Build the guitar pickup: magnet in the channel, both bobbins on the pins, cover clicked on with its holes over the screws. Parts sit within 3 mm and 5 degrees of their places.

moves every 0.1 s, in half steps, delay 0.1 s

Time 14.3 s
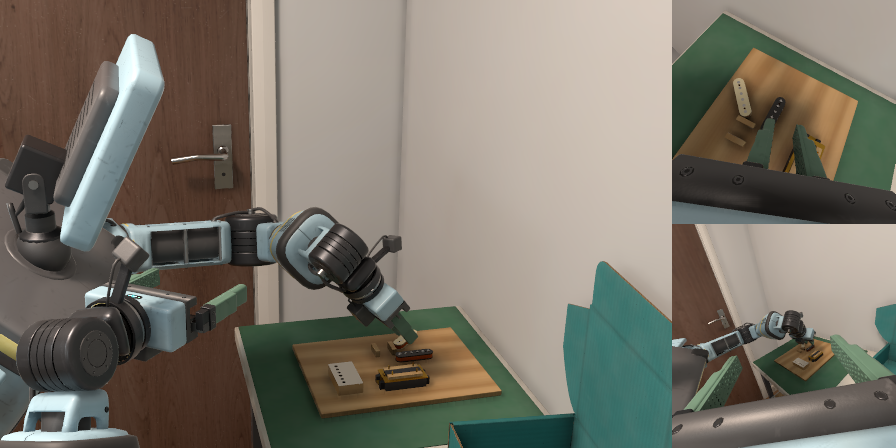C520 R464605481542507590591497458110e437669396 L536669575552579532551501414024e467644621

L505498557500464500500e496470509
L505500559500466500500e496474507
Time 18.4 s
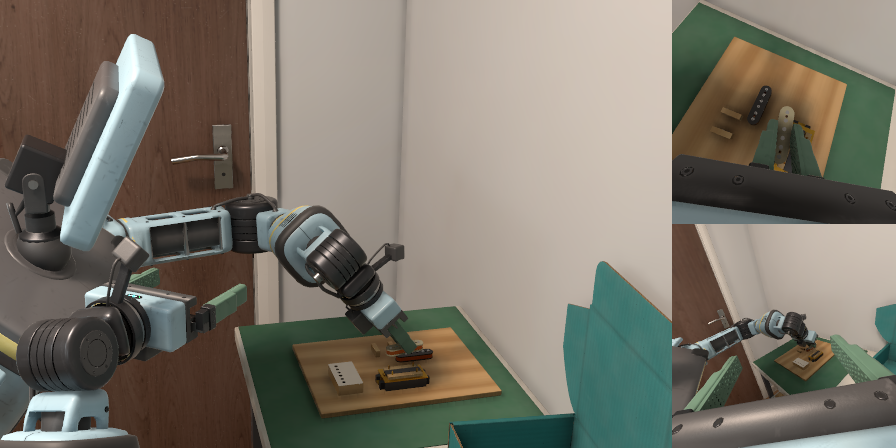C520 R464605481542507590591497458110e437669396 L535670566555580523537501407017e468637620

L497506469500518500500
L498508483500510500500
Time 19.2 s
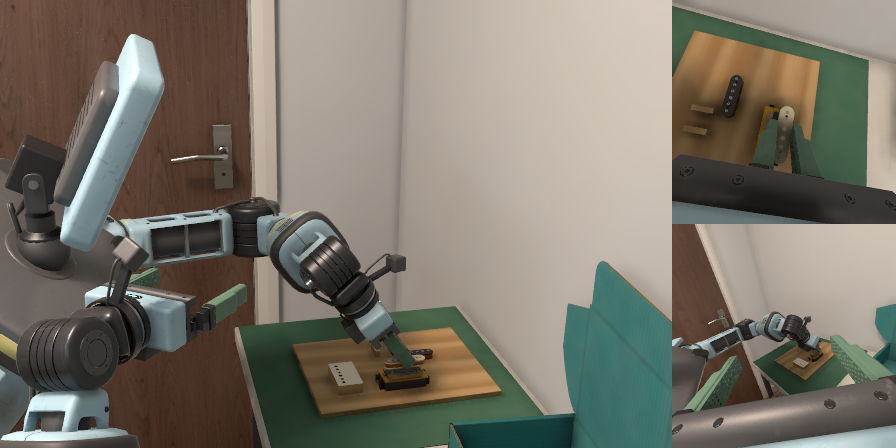C520 R464605481542507590591497458110e437669396 L535672558558580514523500403017e468638619

L500514502
L500510500499500498500
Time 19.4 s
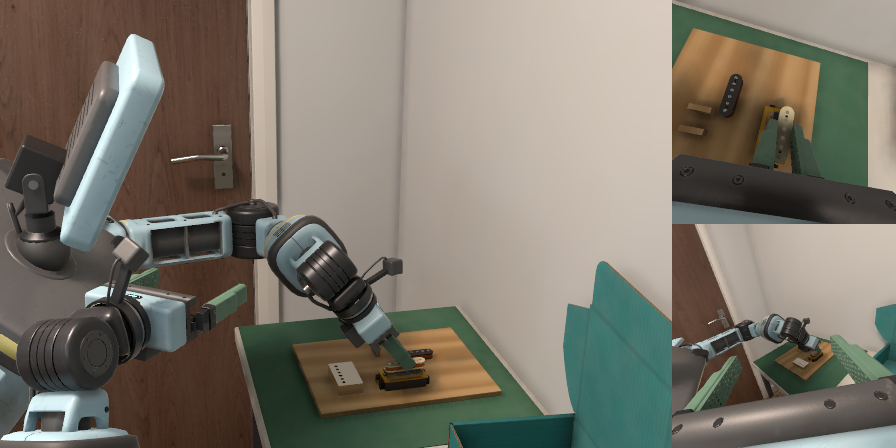C520 R464605481542507590591497458110e437669396 L535673558561578513523498403017e468640620

L500508500
L500510500
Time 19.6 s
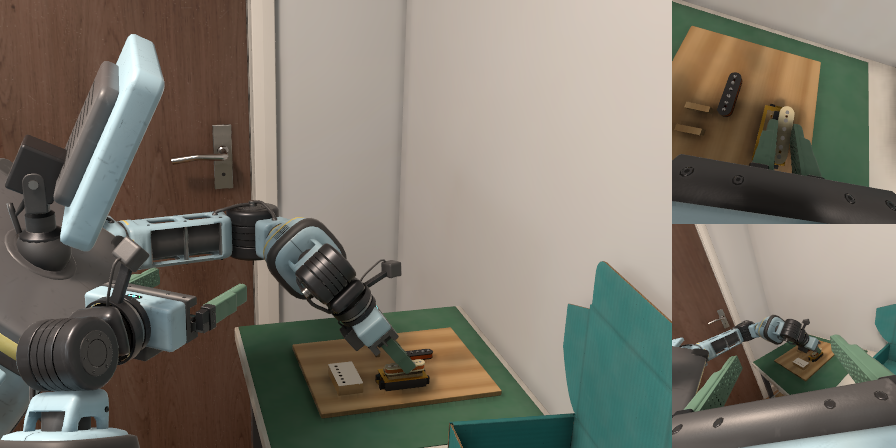C520 R464605481542507590591497458110e437669396 L535674558561578513523498403017e467640620

L500510500
L500508500
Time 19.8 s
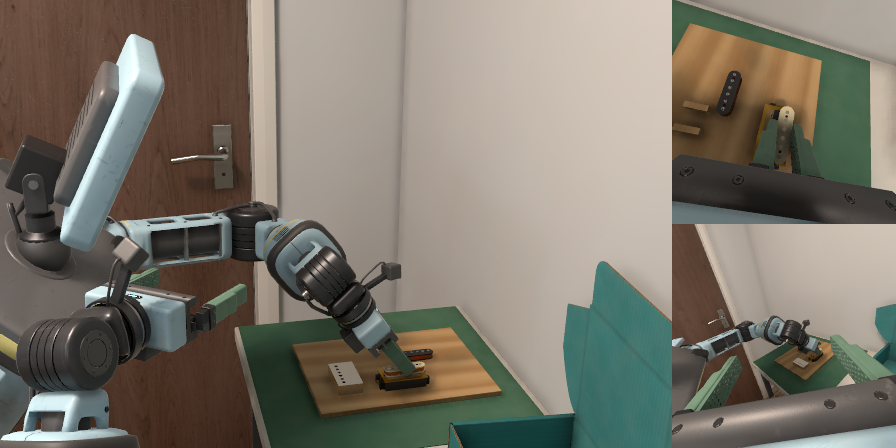C520 R464605481542507590591497458110e437669396 L535675558561578513523498403017e467641620

L500508500
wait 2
L500510500500500500510
L500510500500500500509
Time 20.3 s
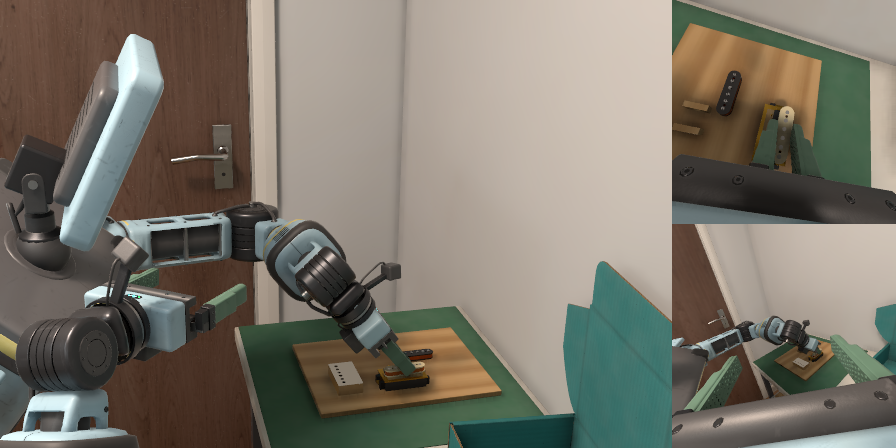C520 R464605481542507590591497458110e437669396 L535675558561578513523497403017e467641620

hold
hold
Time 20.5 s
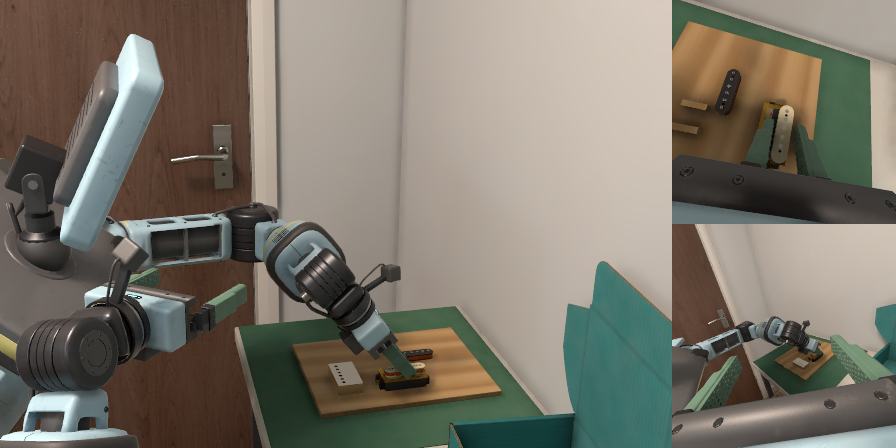C520 R464605481542507590591497458110e437669396 L535676558562578513523497403026e467642621

hold
hold
L501490502500504502500
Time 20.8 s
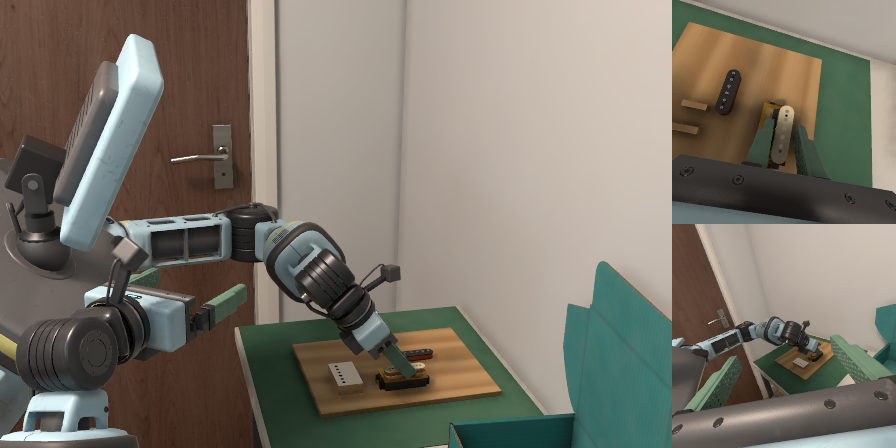C520 R464605481542507590591497458110e437669396 L535676558562578513523498403026e467642621

L503476507500510502506
L504474511500520500500
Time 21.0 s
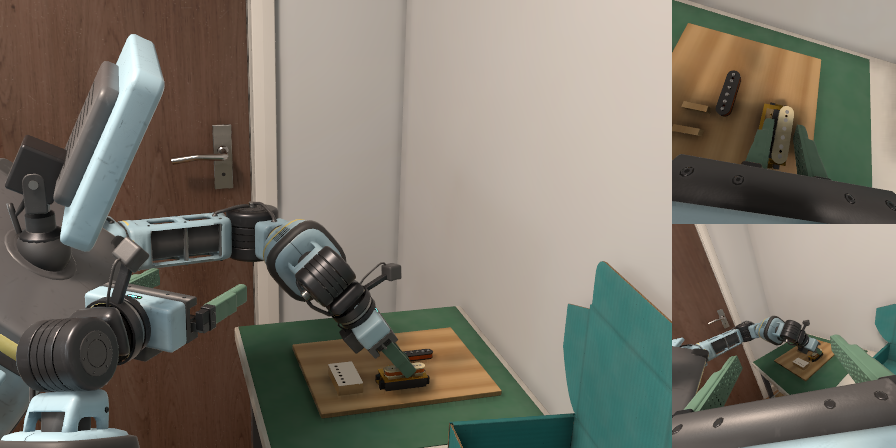C520 R465605481542507590591497458110e437669396 L535675558561578511521498402027e467641621

L501486513500530500505e480488534
L505494515500536500500
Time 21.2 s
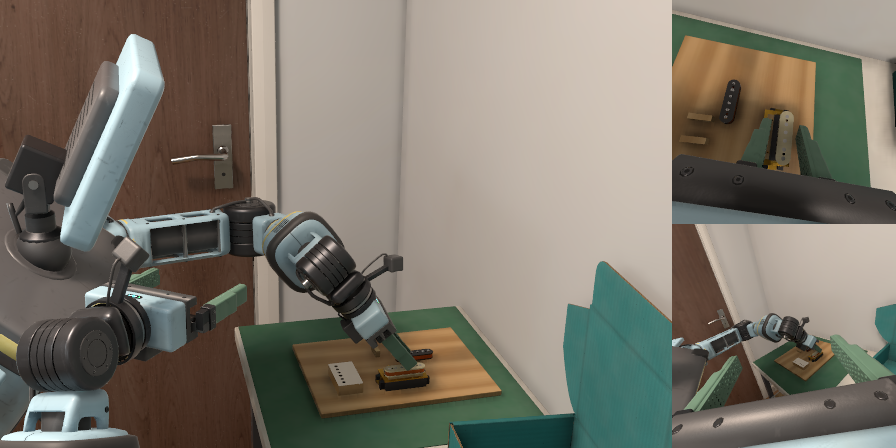C520 R464605481542507590591497458110e437669396 L535672560562578506512498401037e466640623

L504496517500538500505
L504498517500538500500
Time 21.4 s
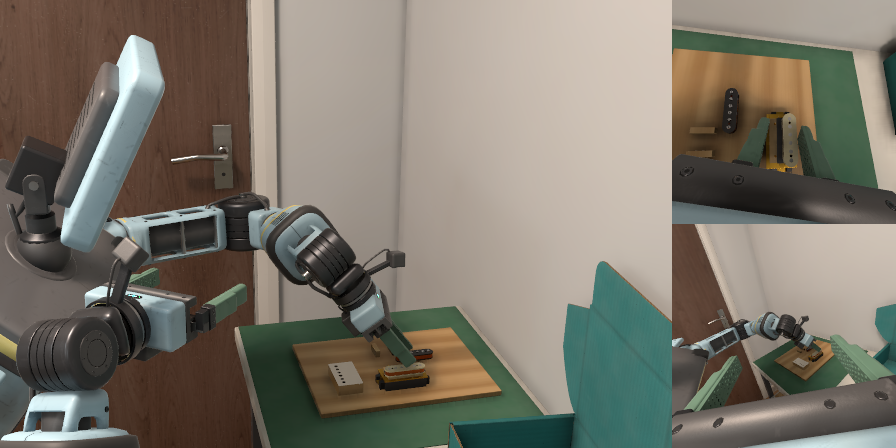C520 R464605481542507590591497458110e437669396 L536672561562578498499498400042e463639628

L504500517500538500505
L504500517500538500500
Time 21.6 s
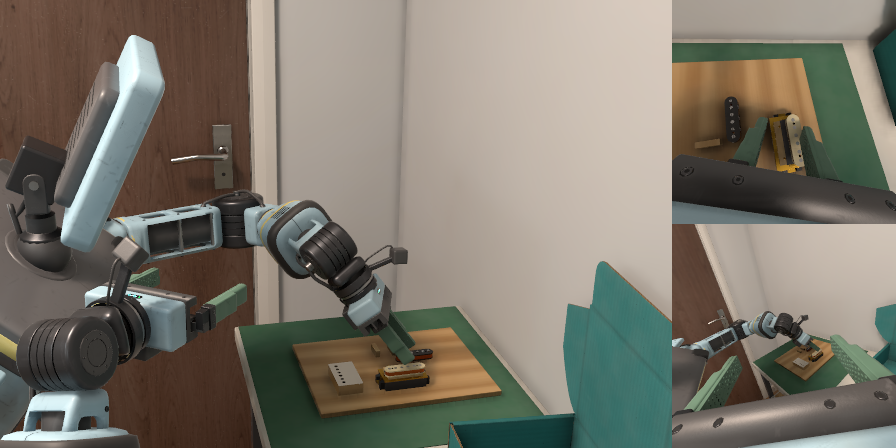C520 R464605481542507590591497458110e437669396 L536671563561578489484498401047e460639632

L504500517502536500505
L504500517502536500500
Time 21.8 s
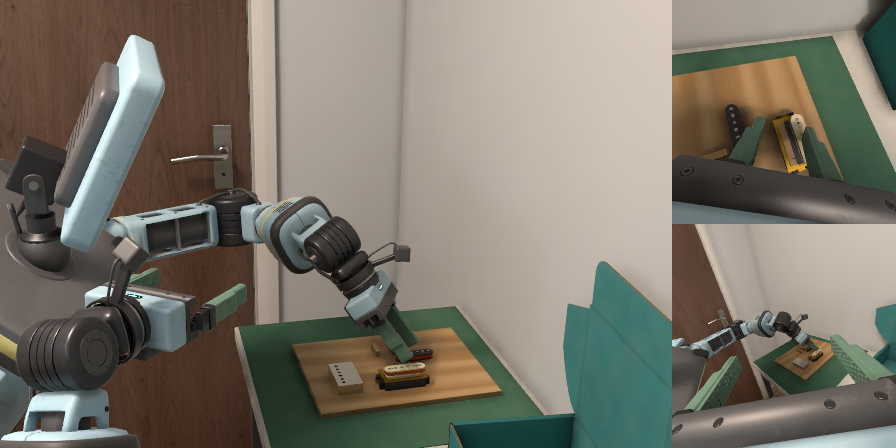C520 R464605481542507590591497458110e437669396 L537672565559578481471499404052e457640635

L505500515500538500505
L504500517500538500500
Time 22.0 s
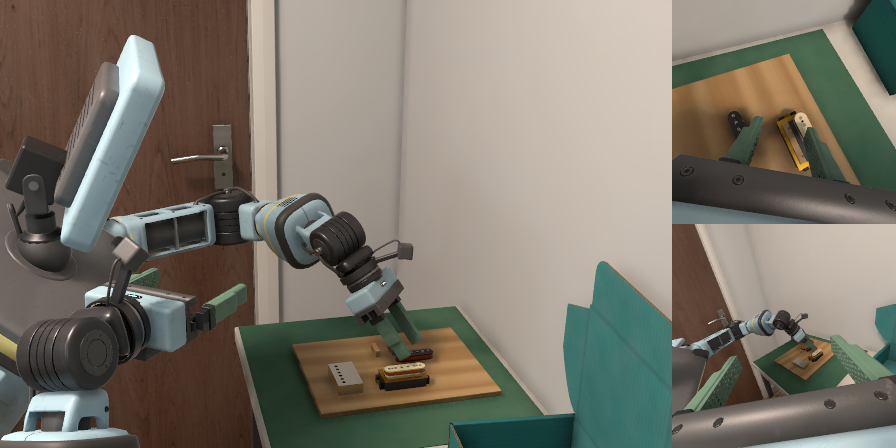C520 R464605481542507590591497458110e437669396 L537672567556579473458499409057e455640637

L504500517500536500505
L504500517502538500500
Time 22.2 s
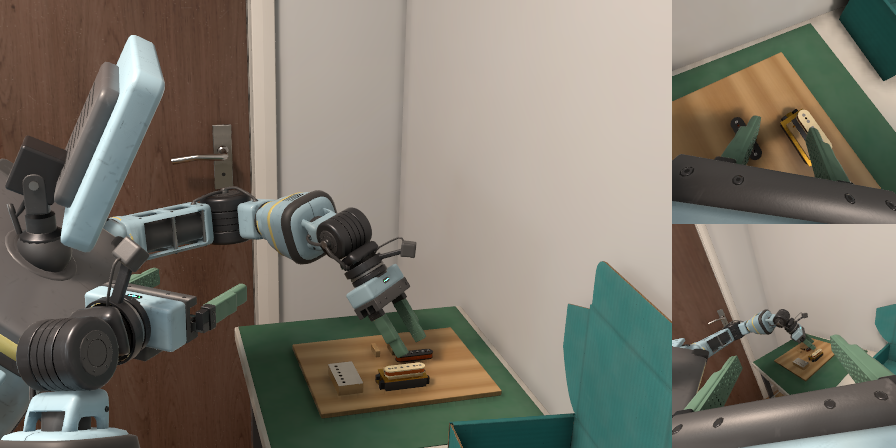C520 R464605481542507590591497458110e437669396 L538671569551579466445499416062e453641639

L505500515502538500505e500496500
L505500515500538500500
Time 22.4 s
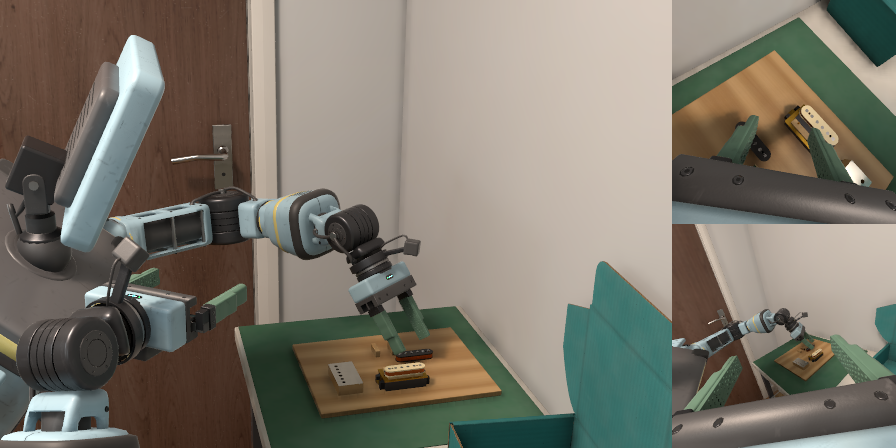C520 R464605481542507590591497458110e437669396 L538672571546579459434499425067e452641640

L504500517500538500505
L504502517502538500500
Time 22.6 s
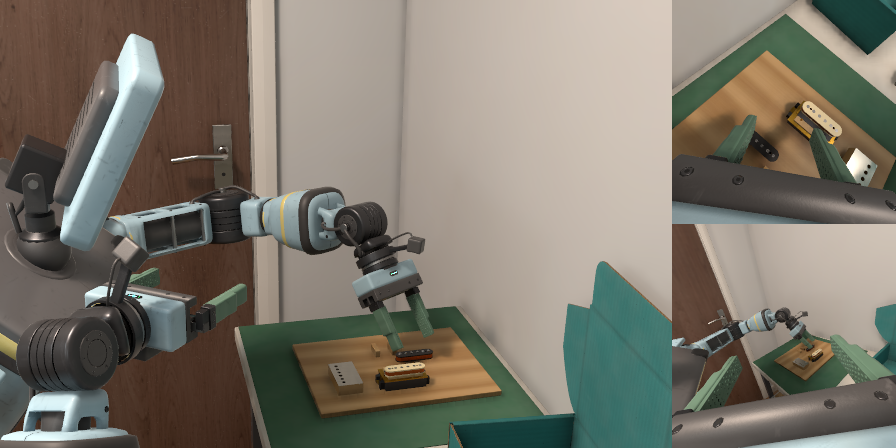C520 R464605481542507590591497458110e437669396 L539672573539579453424499435072e452641640

L505500515502538499504
L505500515502538499500
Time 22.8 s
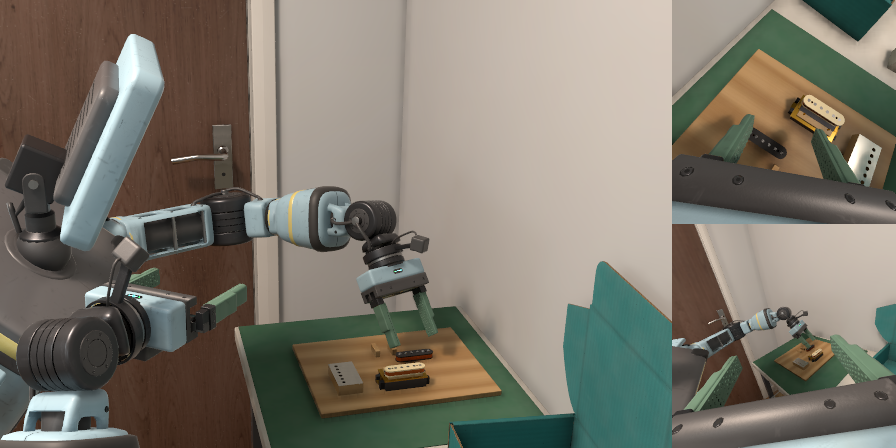C520 R464605481542507590591497458110e437669396 L539672574532580449416499446076e453641639

L504500517500536500504
L505504515500534500500
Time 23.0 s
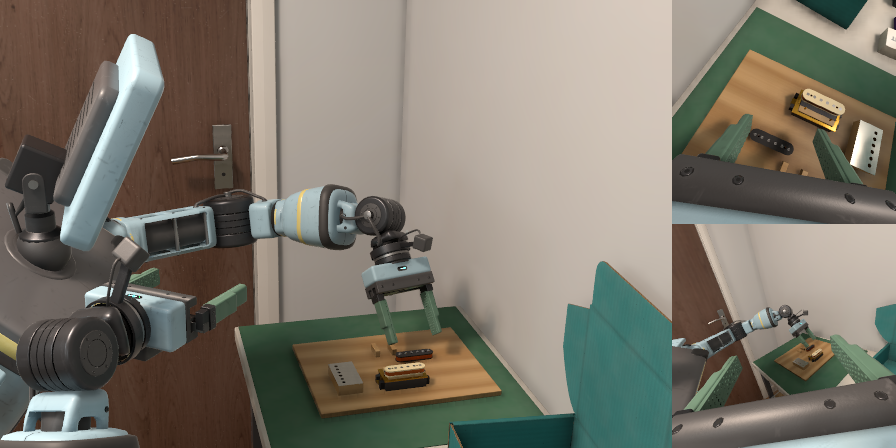C520 R464605481542507590591497458110e437669396 L540672576525580445409500459080e455642637

L503510513500530498500
L502518509502518499500
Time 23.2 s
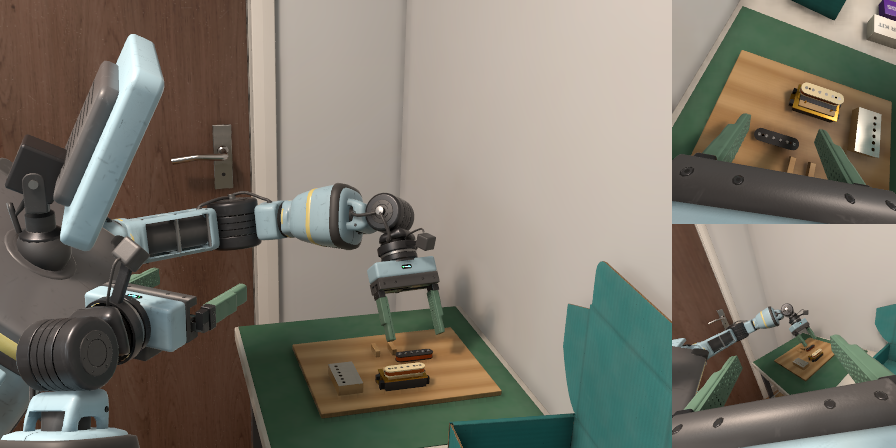C520 R464605481542507590591497458110e437669396 L540672578518580442405500470080e457642635

L501522504502508500500
L501516502
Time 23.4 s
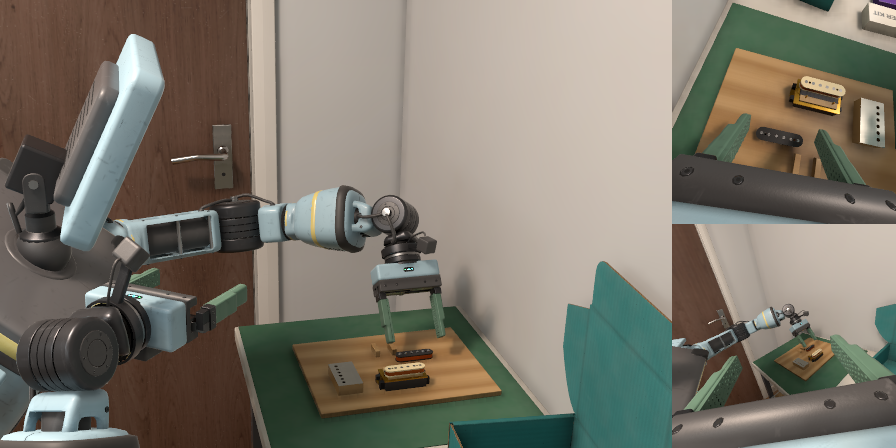C520 R464605481542507590591497458110e437669396 L540674579515580442403500475080e459643633

hold
hold
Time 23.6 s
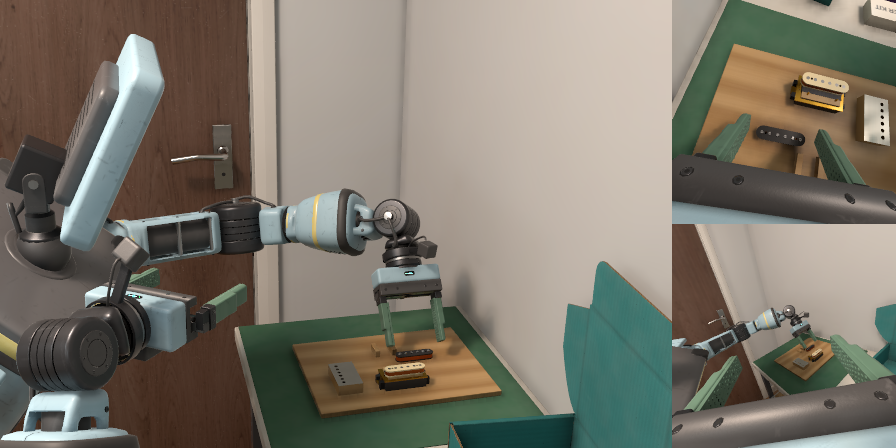C520 R465605481542507590591497458110e437669396 L540676579514580442403500476080e459644633

hold
L500514500500500498500
L498528500
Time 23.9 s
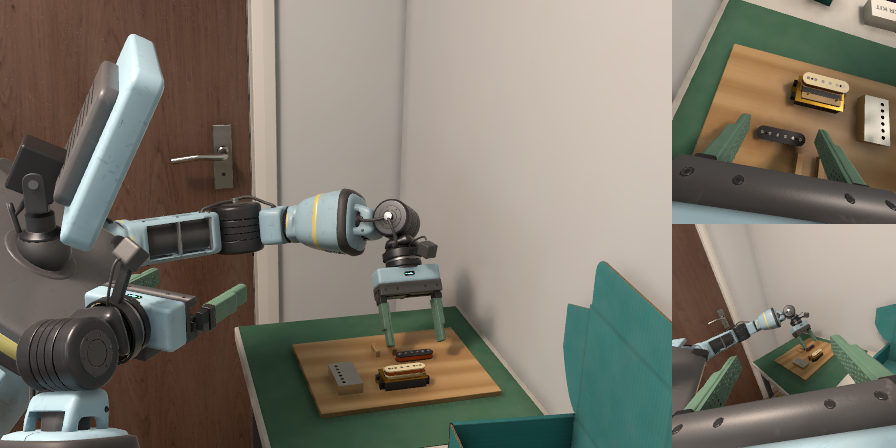C520 R464605481542507590591497458110e437669396 L540676579514580442403500476080e459644633

L498530501
L500522502
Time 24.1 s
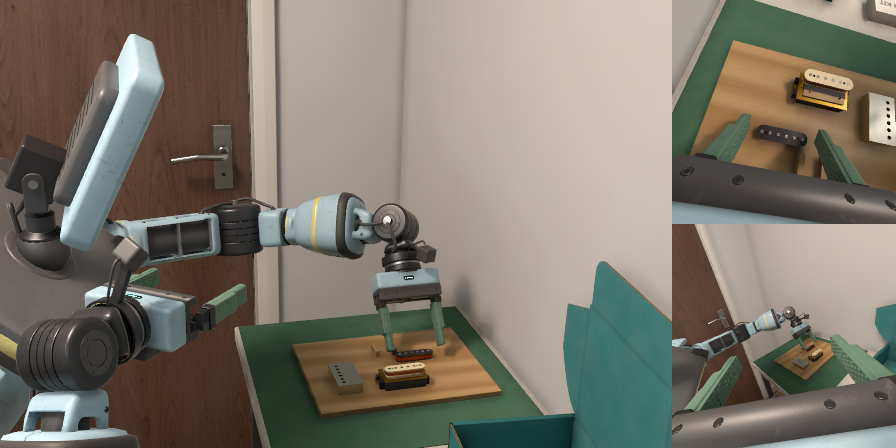C520 R464605481542507590591497458110e437669396 L540679579515580442403501476080e458645633

L500512500
L500504500500502500500
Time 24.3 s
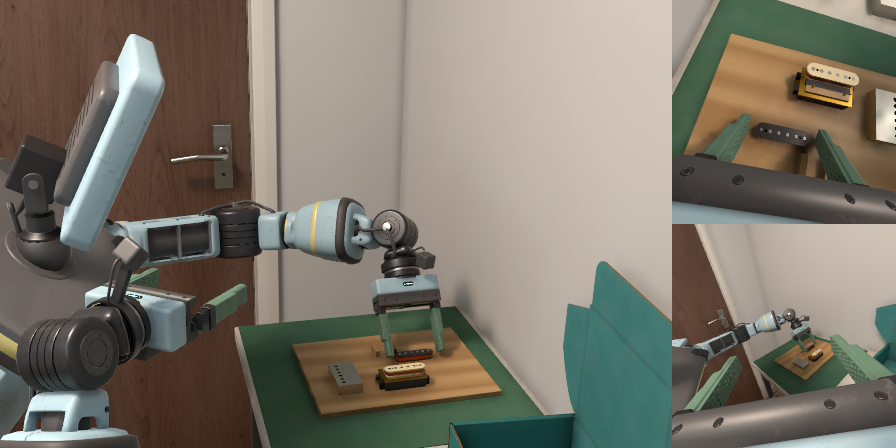C520 R464605481542507590591497458110e437669396 L540681579515580442403501476080e458646633

hold
hold
